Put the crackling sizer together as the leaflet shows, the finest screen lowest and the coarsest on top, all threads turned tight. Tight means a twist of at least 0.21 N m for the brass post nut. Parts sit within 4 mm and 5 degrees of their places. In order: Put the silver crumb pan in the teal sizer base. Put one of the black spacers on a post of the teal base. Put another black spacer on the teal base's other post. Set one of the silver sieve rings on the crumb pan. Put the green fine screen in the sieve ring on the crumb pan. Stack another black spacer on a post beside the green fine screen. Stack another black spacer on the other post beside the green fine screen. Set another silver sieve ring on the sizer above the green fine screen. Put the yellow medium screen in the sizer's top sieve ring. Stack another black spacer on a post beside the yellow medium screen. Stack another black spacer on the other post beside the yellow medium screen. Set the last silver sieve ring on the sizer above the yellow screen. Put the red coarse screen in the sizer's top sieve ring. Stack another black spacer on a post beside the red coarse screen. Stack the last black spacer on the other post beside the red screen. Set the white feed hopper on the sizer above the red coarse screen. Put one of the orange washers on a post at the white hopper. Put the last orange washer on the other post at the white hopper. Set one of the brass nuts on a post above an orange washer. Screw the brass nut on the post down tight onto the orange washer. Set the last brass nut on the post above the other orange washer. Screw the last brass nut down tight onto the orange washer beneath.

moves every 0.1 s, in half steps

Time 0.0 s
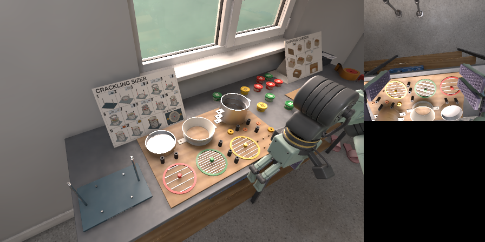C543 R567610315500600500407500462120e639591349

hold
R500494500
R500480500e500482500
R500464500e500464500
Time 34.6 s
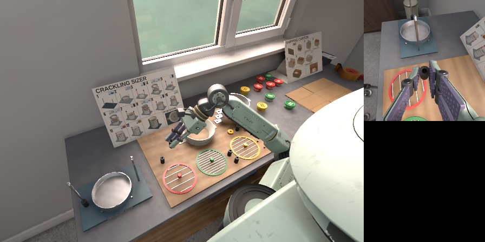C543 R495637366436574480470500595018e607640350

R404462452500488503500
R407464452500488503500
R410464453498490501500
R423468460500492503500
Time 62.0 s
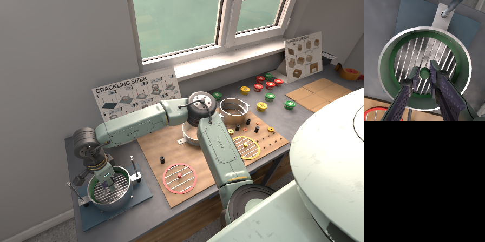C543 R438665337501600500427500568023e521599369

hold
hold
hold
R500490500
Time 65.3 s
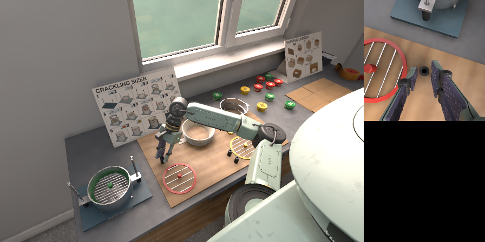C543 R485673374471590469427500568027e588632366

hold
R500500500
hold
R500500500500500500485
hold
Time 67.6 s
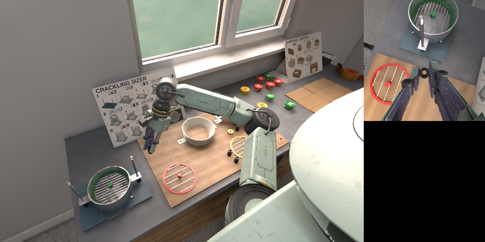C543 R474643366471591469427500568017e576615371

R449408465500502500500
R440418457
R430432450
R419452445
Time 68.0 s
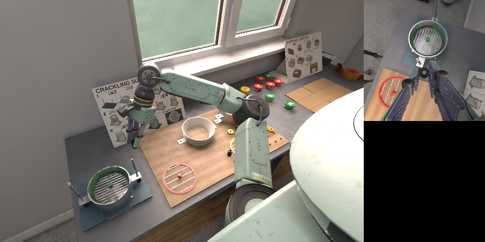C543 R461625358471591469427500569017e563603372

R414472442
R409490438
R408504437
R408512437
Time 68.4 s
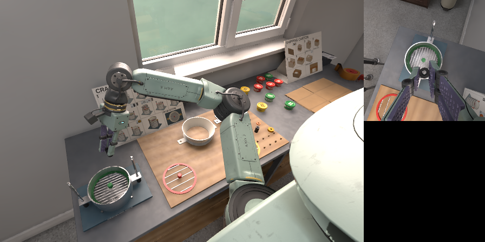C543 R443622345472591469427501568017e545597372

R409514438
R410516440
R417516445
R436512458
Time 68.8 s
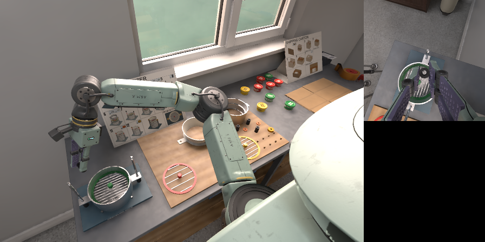C543 R427625334472591469427501568017e527595369

R458508471
R480504487
hold
hold
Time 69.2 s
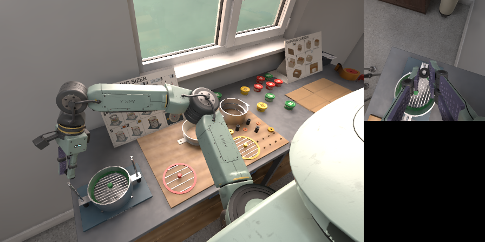C543 R419626328471591469427500569017e521595368

hold
R500500500
R499500498
R492502493
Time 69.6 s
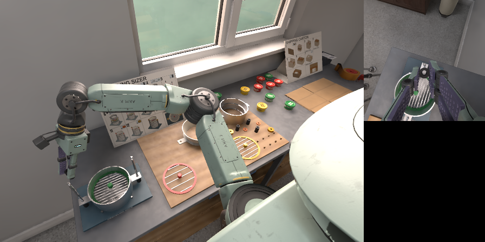C543 R419626328471591469427500569017e521595368

R485502486
R482502483
R485504484498500501500
R493510490
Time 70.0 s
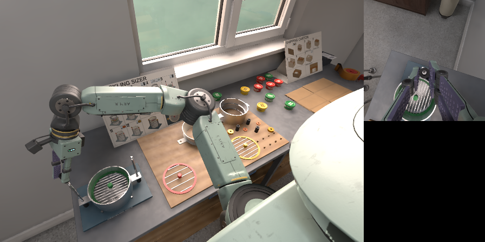C543 R415627325471590469427500569017e518595367

R498516497
R500518500
R500520500
R500528500e505504504
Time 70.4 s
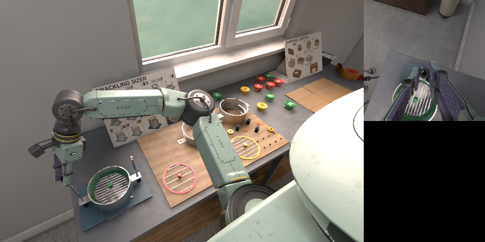C543 R415631325471590469427500569017e518596367

R501542502
R501558502
R500574500
R499580498
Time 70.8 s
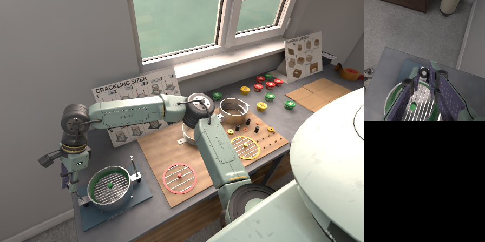C543 R415644325471590468427500569017e519601369

R500582500
R501578502
R501568502
R500552500
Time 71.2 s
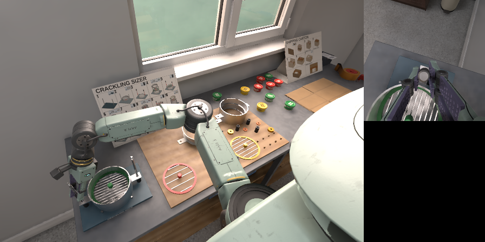C543 R416660325471590468427500569017e520608371

R500534500
R500514500
hold
R500502500
hold
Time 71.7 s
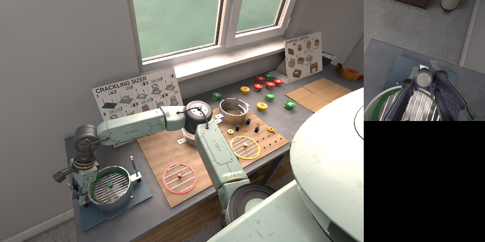C543 R415663325470590469427500569017e520610371

R500502500500500500510
R500502500500500500508
hold
hold
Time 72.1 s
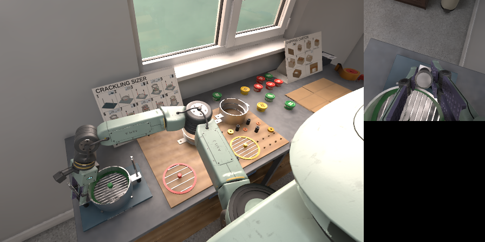C543 R415663325470590469427500569025e520610371

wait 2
R501496502
R506482505
R511462512
R512436513
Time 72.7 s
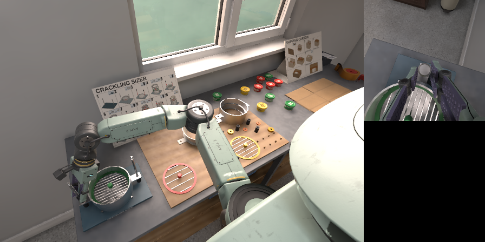C543 R417659326470590469427500569025e521609371

R511414512500502500500
R510398507
R511394504
R524406509500502500500
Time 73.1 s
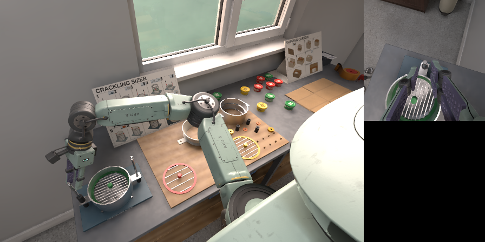C543 R419639328470590469428500569025e523600370

R546428515
R575452524500502500500
R596472531499502498500
R609484536500502497500
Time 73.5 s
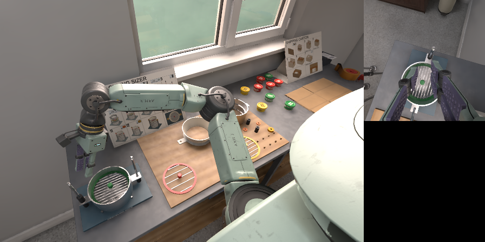C543 R433627333469590470429499571025e537595371

R612488536
R612492533499502498500
R611494535
R611502535499502498500
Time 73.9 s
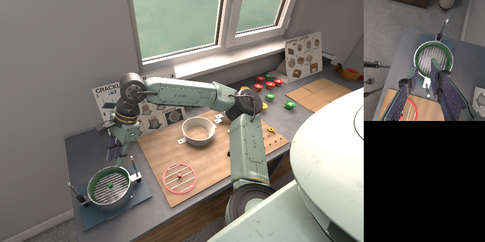C543 R456625340469590471431499572025e560598371

R612510536
R611520535
R609530536500500497500
R606536535500502497500
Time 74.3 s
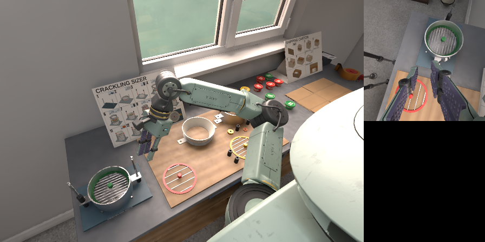C543 R479629347468590471431499573025e583607367

R605538534e595548457
R605538534499502498500e590550450
R605538534e582550446
R608538534
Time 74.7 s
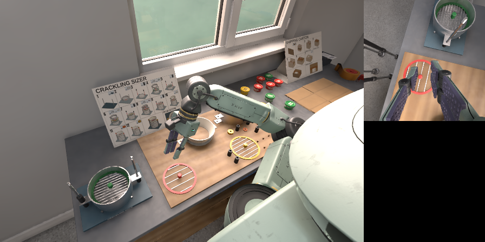C543 R501636354468590472433499574025e602618357

R608540534
R608540534500502497500e573528428
R605540534e572502419
R608538534500502497500e569484411
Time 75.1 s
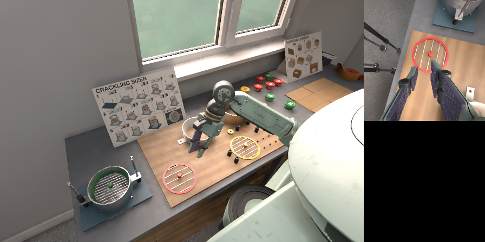C543 R524644361468590472434500575025e617625341

R606538535500502500500e557480415
R606538535e546478421
R605538534502502499500e538482427
R607538533500502497500e531486434
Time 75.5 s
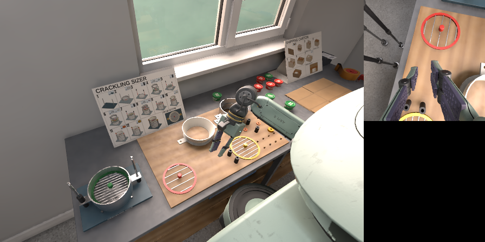C543 R543651368467590472435500576025e628622324

R604534532500502497500e521474447
R601536532e516478455
R596536531502502499500e510490467
R574530525
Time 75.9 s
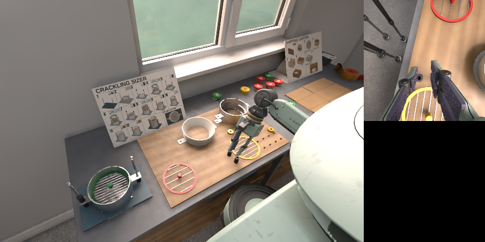C543 R567660375467590473436500577025e632619314

R546524515e503494488
R522512509
hold
hold
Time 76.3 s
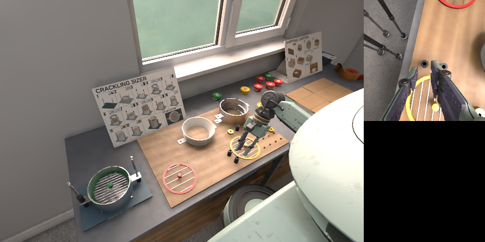C543 R574663377467590473436500577025e632618313

hold
hold
R495512496500502500503
R491526492
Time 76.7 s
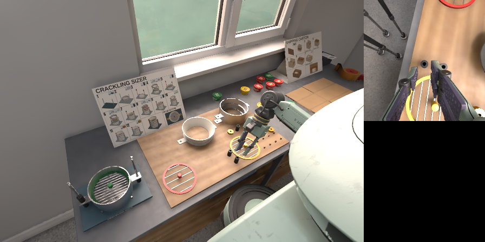C543 R573664377467591473436500577026e632618313

R486536488
R486540488
R487536490
R491530492
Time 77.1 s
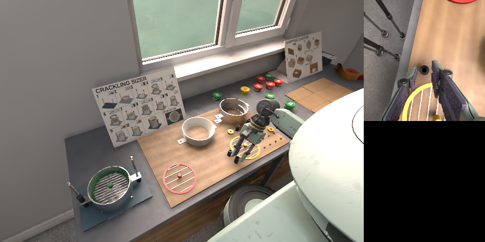C543 R571671375467591473437500577028e633623311

R494516495
hold
R500500500
hold
R500500500500500500484
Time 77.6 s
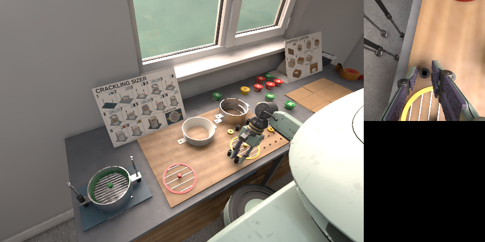C543 R570673374467591473437500577028e633624311

hold
hold
hold
hold
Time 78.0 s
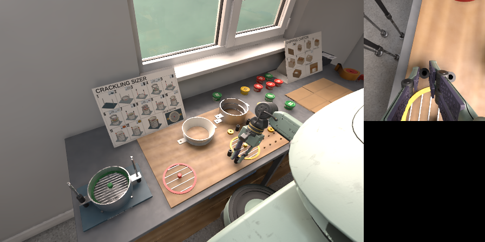C543 R570673374467591473437500577018e633624311

hold
R500500500500500500492
hold
hold
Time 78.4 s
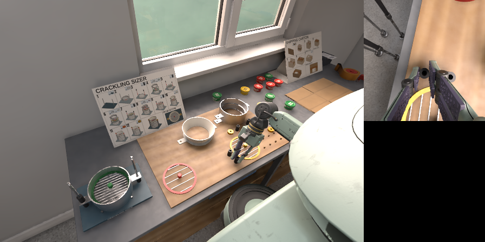C543 R570673374467591473437500577018e633624311

hold
R500496500
R500482500
R497464500
R485450496500502500500
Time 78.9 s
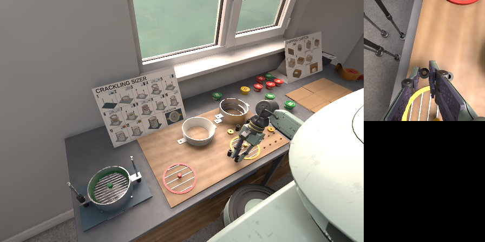C543 R570670374467591474437500577018e633622311

R467442492499504498500
R438446487499506498500
R414452482500506500500e489464526
R400460480500506503500e485466534
